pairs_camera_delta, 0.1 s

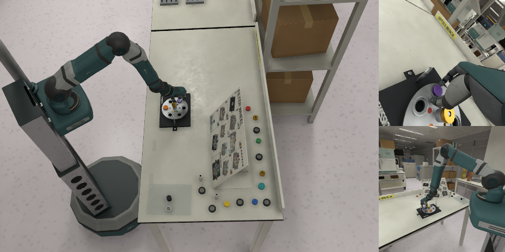R -53 -143 1994, 5 52 85, 94 -32 14, 20, tips 15 22 124, 15 69 125, 7 45 64. Base. Camera 2565, -6 -52 -85

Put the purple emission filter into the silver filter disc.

position x=+1 y=-4 z=-10 rotation rx=-0.2 ry=+0.2 rz=-0.4 grip=+1 thumb thumb_x=+0 thumb_y=+0 thumb_z=+0 index index_x=-1 index_y=+0 index_z=-1 middle middle_x=+0 middle_y=-1 middle_z=+3 | base forward=+0 left=+0 turn_left=+0.0
